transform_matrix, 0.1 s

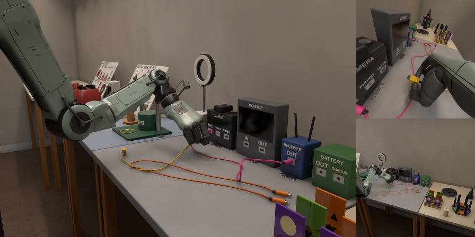R 482 397 37, 30 22 -93, 60 -80 0, 6, tips 23 37 128, 24 72 130, 8 54 75, -14 52 67. Base. Camera 581 -569 346, -17 96 -22, 98 18 -2
matrix: 0.742 0.600 0.298 0.482 0.557 -0.800 0.224 0.397 0.373 0.000 -0.928 0.037; gripper: 0.006; thumb: 0.023 0.037 0.128; index: 0.024 0.072 0.130; middle: 0.008 0.054 0.075; ring: -0.014 0.052 0.067
base: 0.000 0.000 0.000

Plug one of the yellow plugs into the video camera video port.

matrix: 0.740 0.600 0.302 0.488 0.567 -0.799 0.200 0.403 0.361 0.023 -0.932 0.036; gripper: 0.000; thumb: 0.024 0.050 0.123; index: 0.026 0.062 0.125
